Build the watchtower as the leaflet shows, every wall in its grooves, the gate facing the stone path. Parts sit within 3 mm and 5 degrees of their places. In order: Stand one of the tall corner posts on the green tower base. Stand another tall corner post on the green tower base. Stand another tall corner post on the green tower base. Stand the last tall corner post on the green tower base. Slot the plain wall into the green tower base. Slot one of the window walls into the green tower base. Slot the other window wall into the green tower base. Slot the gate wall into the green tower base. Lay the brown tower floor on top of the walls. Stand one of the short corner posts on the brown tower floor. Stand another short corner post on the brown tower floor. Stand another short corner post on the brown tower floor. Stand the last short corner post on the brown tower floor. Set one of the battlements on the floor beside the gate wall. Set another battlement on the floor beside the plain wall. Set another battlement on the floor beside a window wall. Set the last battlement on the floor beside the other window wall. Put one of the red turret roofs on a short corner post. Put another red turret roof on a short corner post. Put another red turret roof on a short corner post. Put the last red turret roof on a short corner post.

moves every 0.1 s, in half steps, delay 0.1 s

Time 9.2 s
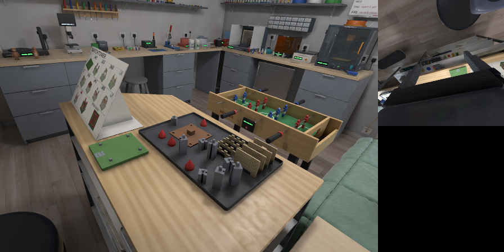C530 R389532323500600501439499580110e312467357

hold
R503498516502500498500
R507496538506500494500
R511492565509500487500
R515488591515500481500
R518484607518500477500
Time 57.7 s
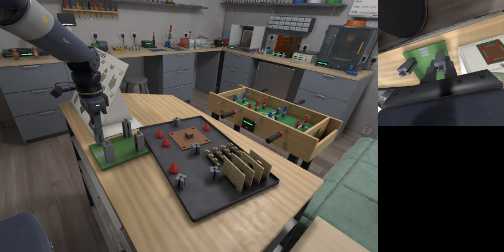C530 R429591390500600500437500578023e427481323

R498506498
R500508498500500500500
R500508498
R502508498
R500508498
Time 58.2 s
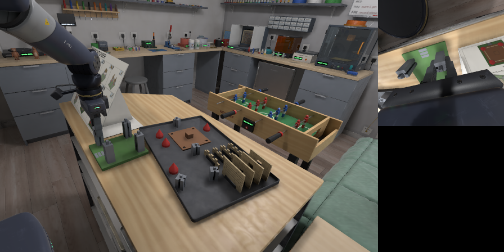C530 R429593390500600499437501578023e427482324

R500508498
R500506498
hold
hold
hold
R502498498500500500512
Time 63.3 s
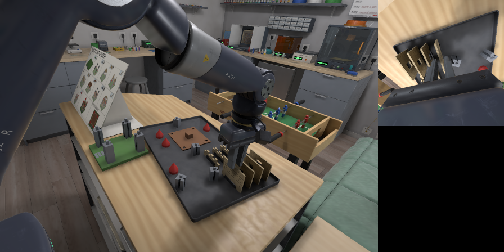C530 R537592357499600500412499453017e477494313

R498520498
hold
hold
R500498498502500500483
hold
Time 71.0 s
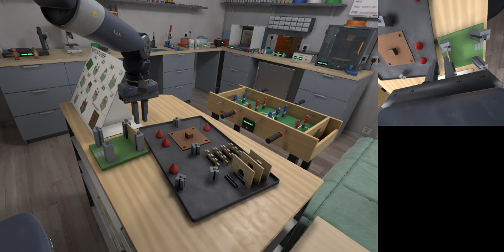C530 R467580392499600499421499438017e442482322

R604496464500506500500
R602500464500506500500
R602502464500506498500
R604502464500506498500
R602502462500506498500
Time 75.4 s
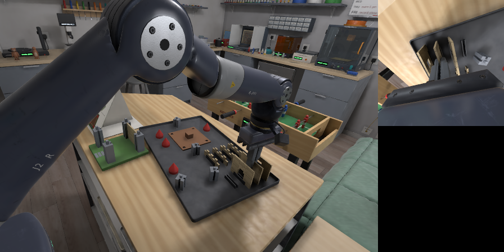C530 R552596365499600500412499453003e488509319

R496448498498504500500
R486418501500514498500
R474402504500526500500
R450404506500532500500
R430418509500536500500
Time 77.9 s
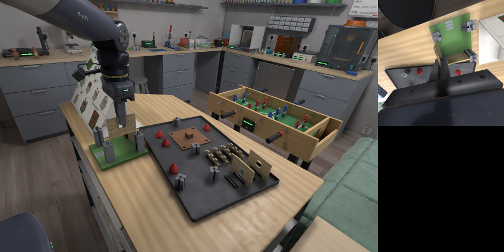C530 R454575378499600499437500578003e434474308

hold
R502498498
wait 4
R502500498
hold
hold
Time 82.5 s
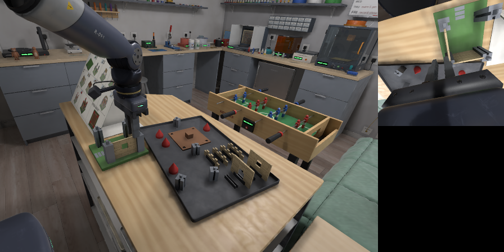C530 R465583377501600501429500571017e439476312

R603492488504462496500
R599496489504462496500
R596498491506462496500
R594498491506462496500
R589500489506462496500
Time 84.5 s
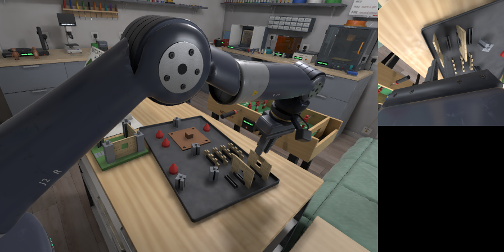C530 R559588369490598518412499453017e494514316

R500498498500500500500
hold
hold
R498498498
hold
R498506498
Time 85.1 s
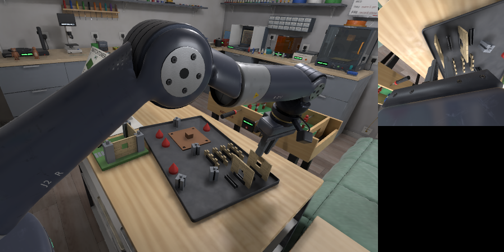C530 R560588369489598518412499453017e494515316

R498522500
R498534500
R500536500
R500526498
hold
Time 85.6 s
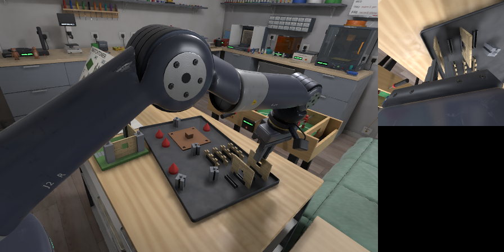C530 R559594369489598518412499453017e495517316

R498500498
hold
R498498498500500500483
hold
R500498498
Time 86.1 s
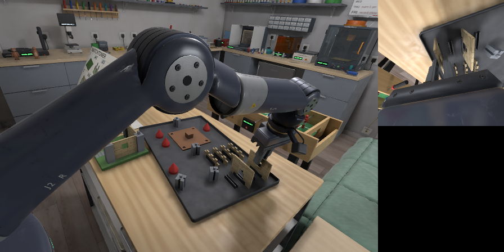C530 R559596369489598518412499453009e495517316

hold
hold
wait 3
R498474500
R494448500500504500500
R474424506500512500500
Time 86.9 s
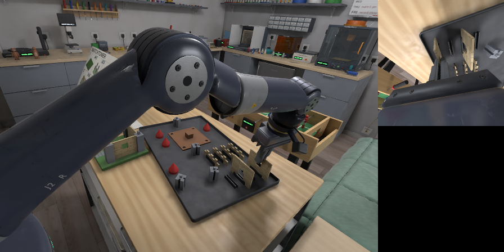C530 R559594369489598518412499453004e495517316

R451418510500520500500
R425424518500526500500
R409448521500530500500
R397464524500532500500
R393476524500534500500
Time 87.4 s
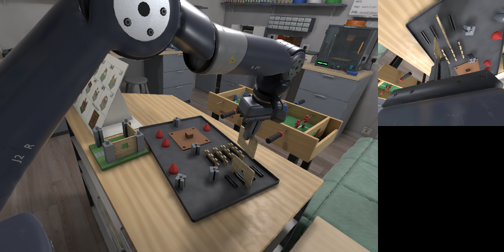C530 R545576373493598520404499471004e481498314

R396484526500534500500
R394488526500534500500
R391490524500536502500
R393492524502538502500
R395490524502538500500
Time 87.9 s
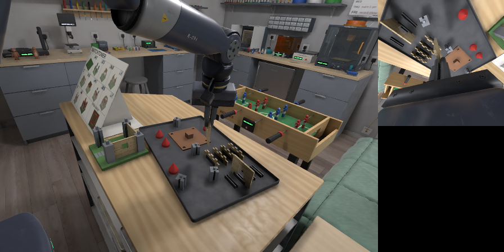C530 R516572380501598520400500504004e461483312

R393490524500538500500
R391490524500538502500
R393492524500536502500
R393492524500536502500
R395492524500536502500
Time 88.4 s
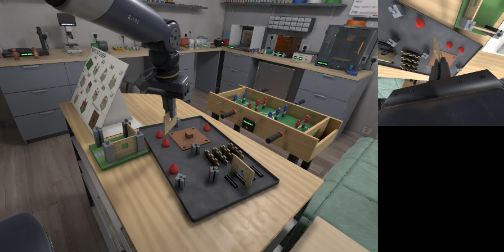C530 R487570387508598519408500538004e445476309

R391492524500536502500
R391492524502534502500
R393494524502532502500
R393500522500532502500
R399510521500528500500
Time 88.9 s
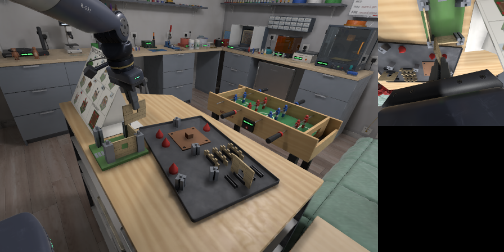C530 R458568394513598516425500566004e433474310

R411518521500524500500
R441528512500514502500
R474534504500506502500
R494524498
hold
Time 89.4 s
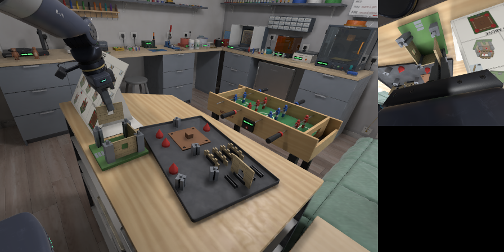C530 R439574398516598512437500578004e427477316

hold
hold
R500500500
R500504500
R500508500
R500508498
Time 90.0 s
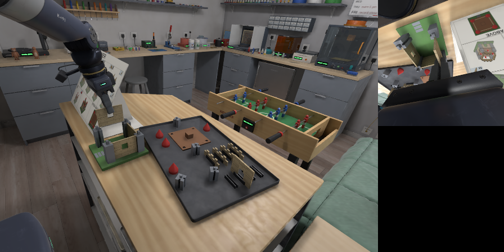C530 R439576398516598512438500578004e427477317

R502508498
R502508498
R500506498
R500502498
hold
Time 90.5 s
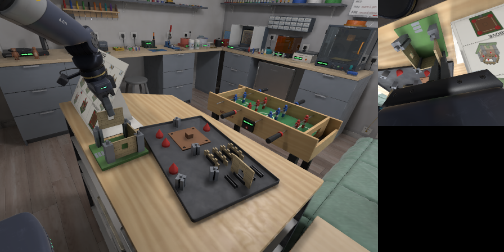C530 R439579398516598512438500578004e427478318

hold
hold
R500516498
R500532498
R500542498
R502540498
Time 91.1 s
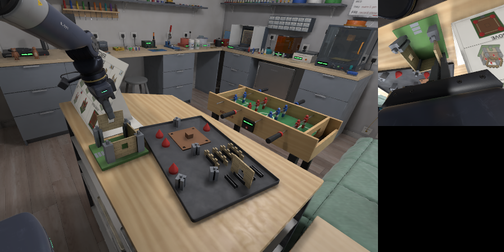C530 R439583398516598512438500578004e427479320

R502538498
R500534498
R500524498
R500516498
R502506498
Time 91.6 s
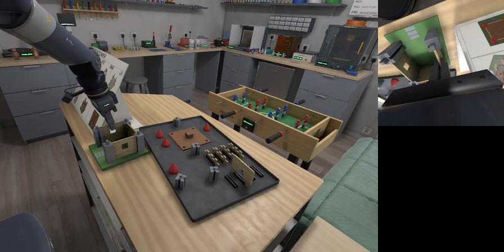C530 R439593398516598512438500578004e427482325

R500502498
hold
hold
R502498498500500500514
hold
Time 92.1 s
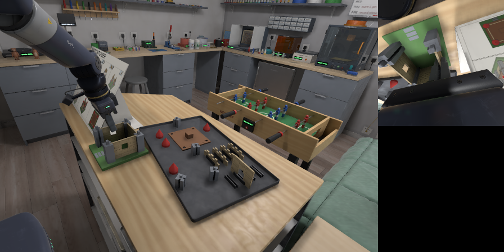C530 R439594398516598512438500578004e427482325

hold
R500498498
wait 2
R500474498
R508450495500498500500
R539444485500488502500
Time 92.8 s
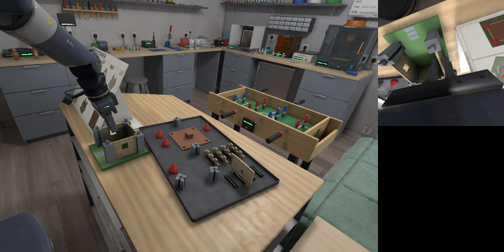C530 R439592398516598512438500578018e427482324

R574458472498478502500
R596472465496472502500
R604484462496466502500
R604492462496462502500
R598496463494462502500
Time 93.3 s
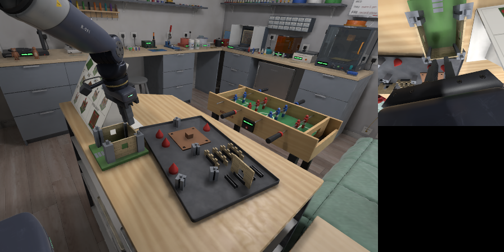C530 R458582392511599513423500563018e435477315

R594498463494462502500
R592500465494462502500
R592500465494462500500
R588500465494462500500
R590500465494460500500
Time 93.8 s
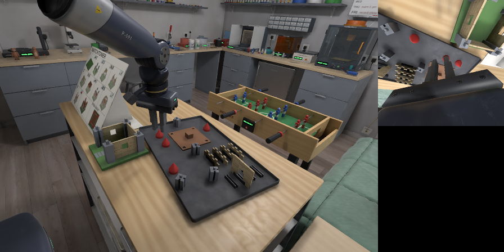C530 R484581382503599511405499532018e446478313

R590498465494460500500
R592498465494462498500
R590500465494462498500
R594500463494462498500
R598500463494462498500
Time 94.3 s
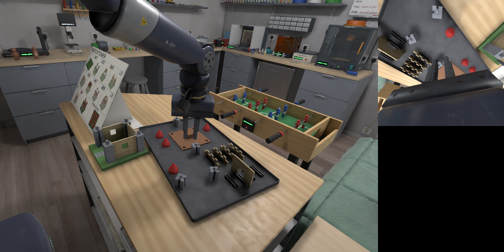C530 R508581374499600507400499496018e459483314

R600502463494462498500
R600506463494464498500
R598512463496466496500
R590518465496470496500
R562526475498480498500
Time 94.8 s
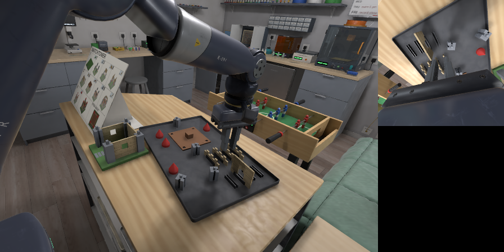C530 R535583364498600501407499462018e475493314

R535530485498490498500
R514518493500496498500
hold
hold
hold
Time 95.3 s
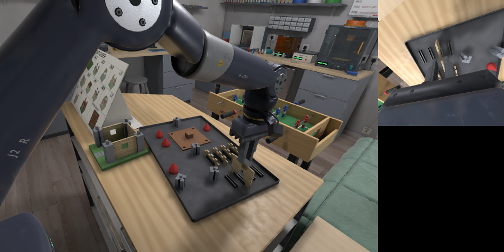C530 R545588360499600500412499453018e481499315

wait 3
R498498500
hold
R498498498
hold
hold
R500514498
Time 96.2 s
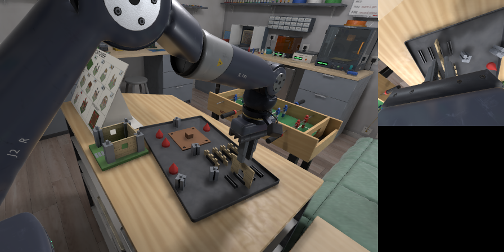C530 R544588361499600500412499453018e481498315

R500530498
R500538498
R500532498
R498520498
hold
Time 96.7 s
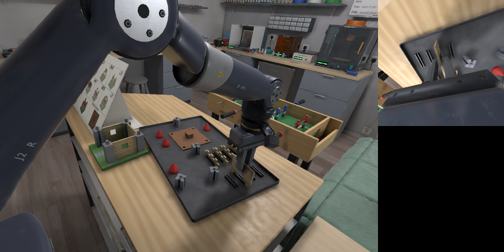C530 R545596361499600500412499453018e483501316

hold
R500498498500500500483
hold
hold
hold
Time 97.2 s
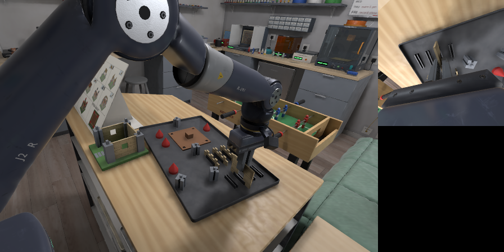C530 R545597361499600500412499453005e483501316

hold
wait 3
R498474500
R492450501
R470432504500498500500
R442430508500496500500
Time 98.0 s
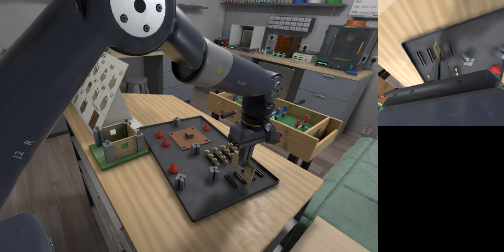C530 R544591361499600500412499453003e481499315

R419438514500496500500
R405454517500496500500
R401468517500496502500
R399478517500494502500
R395484518
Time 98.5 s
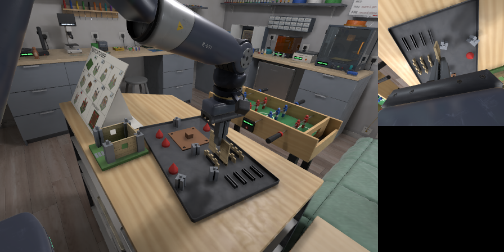C530 R523577365500600500414500450003e466486312

R395486518500496500500
R397486518500494500500
R393486518500494502500
R393488518500494502500
R395488518500494502500
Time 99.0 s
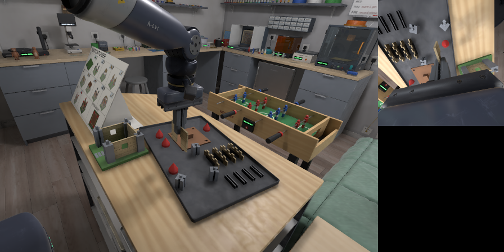C530 R494574370500600500416500446003e450477309

R397488518500494502500
R397488518
R397488518500496500500
R395488518500494500500
R395492518500494502500
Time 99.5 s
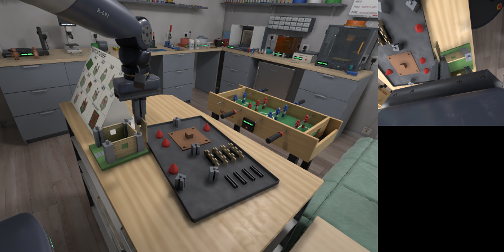C530 R466571375500600499419499442003e438473306

R397496518500496502500
R405504517
R415514516500498502500
R445528510
R474534504502498502500
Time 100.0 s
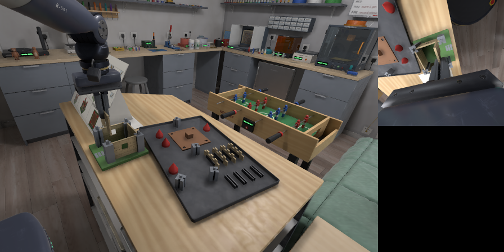C530 R439571380500600499421499439003e429473307

R496522498
R500508498
R502500498500500500500
hold
hold
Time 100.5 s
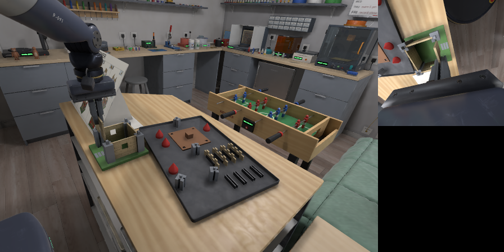C530 R436576380499600499421499438003e429474309

hold
hold
R502498498
hold
R502498498
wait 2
R502500498
R502504498
R502508498500498500500
R502508498
R500508498
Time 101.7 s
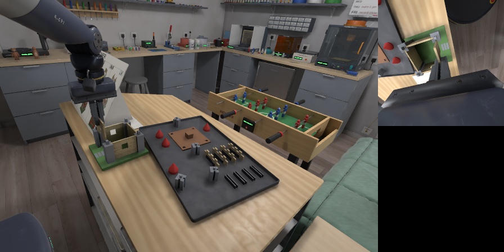C530 R436578380499600499422499437003e429474309

R500508498
R500506498
hold
hold
hold
R502516498
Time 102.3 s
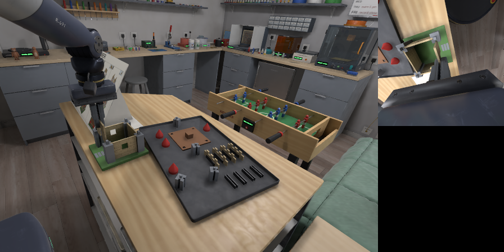C530 R436579380499600499422499437003e429474310

R502532498
R502542498
R500542498
R500540498
R500532498
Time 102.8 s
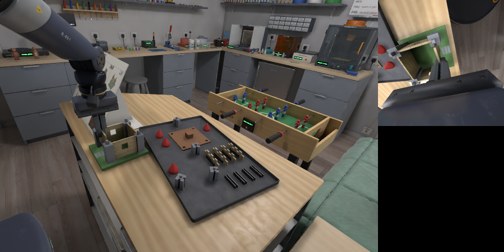C530 R436589380499600499422499438003e430476315

R500524498
R500516498
R500508498
hold
hold
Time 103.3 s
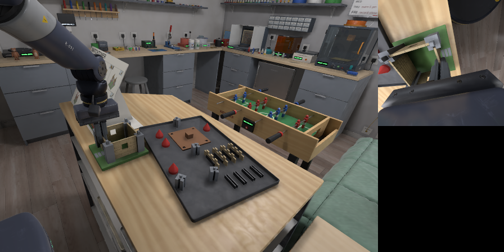C530 R436594380499600499422499438003e430478319

hold
R502498498500500500514
hold
hold
hold
hold
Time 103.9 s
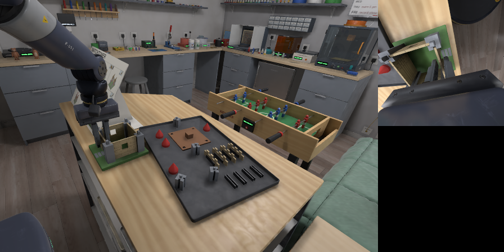C530 R437594380499600499422499438017e430478319

hold
R500476498
R506452500500500500518
R531440512500502500500
R558444526500504500500
R581464536500504500500
R593484541500504500500
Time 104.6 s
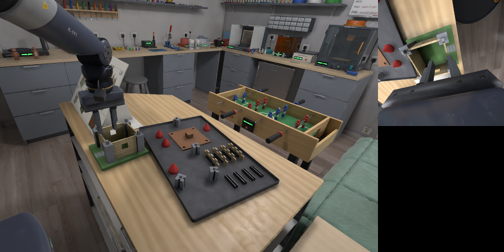C530 R443583383499600499421499439035e432477315

R599500543500506500500
R599506543
R597510541502506498500
R597512543502506498500
R595514541500506500500
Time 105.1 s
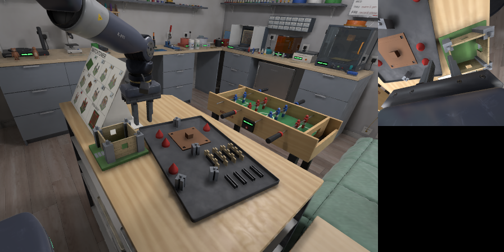C530 R469582395499600499418499442035e444485325

R597516543500506500500
R597520541502506498500
R593526539502506498500
R583534536
R570542531500504500500
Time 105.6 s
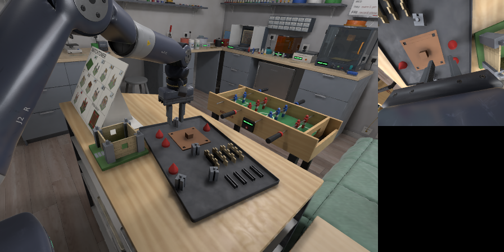C530 R495588407499600499415499447035e458500337

R545544519
R523540508502502498500
R506522502
hold
R500498498
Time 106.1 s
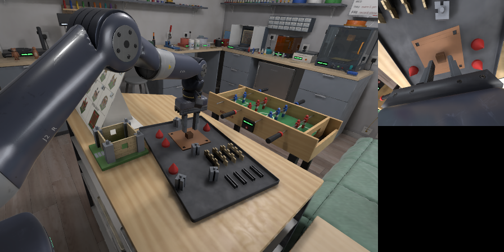C530 R506598413499600500414499449035e465513343

R500498498
R500500498
R500512498
R500526496
R500532496500500502500
R500528498
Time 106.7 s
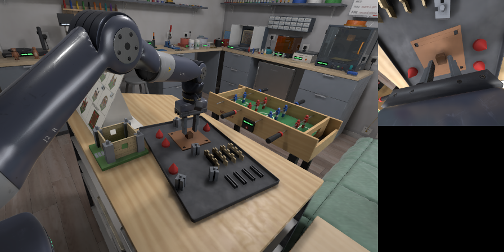C530 R506601413500600500414499449035e466514344

R500516498
hold
hold
R500498498500500500479
R500498498
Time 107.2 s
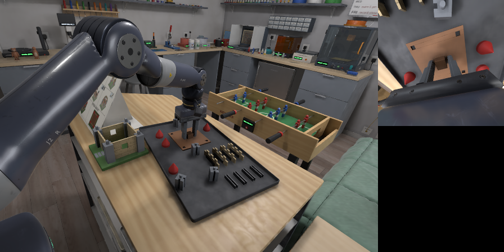C530 R506605412499600500414499449035e466516345

hold
hold
hold
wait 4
R498496496
hold
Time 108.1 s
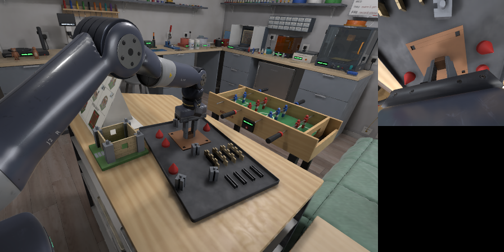C530 R506605412499600499414499449023e466516345

hold
hold
R500474498
R494446496
R479420490502498500500
R460410481500496500500
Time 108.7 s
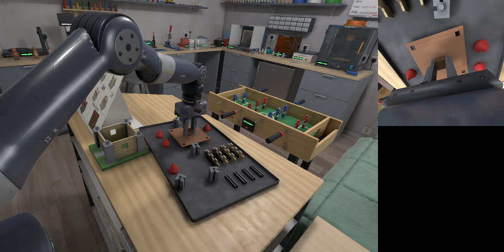C530 R505600412499600500414499449023e465513343

R438416472500494500500
R421434468498494500500
R411452462498494500500
R403464457498492500500
R398476455500492502500
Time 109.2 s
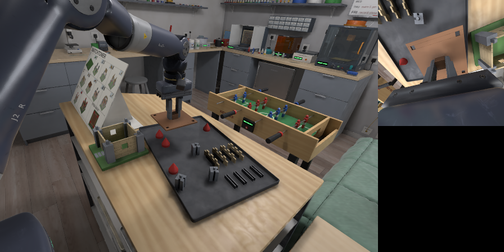C530 R488581405499600499417499445023e454495334

R397482457500494502500
R396488455500494500500
R399492457498494500500
R403500459498494502500
R413508462500496502500
